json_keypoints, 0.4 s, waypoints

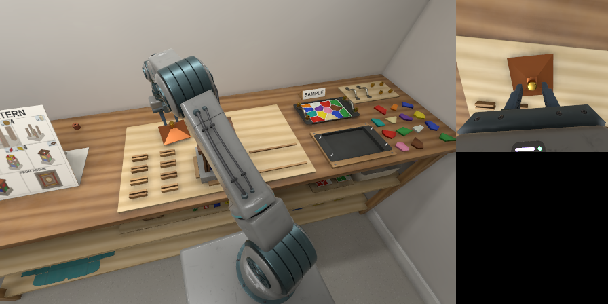R 676 176 91, 0 0 -100, 12 -99 0, 39. Camera -4 129 681, 59 -18 -78, -29 -96 0
{"arm": {"points": [676.3, 176.2, 211.3, 672.5, 205.7, 91.4, 679.3, 146.8, 91.3]}}

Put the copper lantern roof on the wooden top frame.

{"arm": {"points": [676.0, 176.3, 192.6, 672.3, 205.9, 72.7, 679.1, 147.0, 72.6]}}
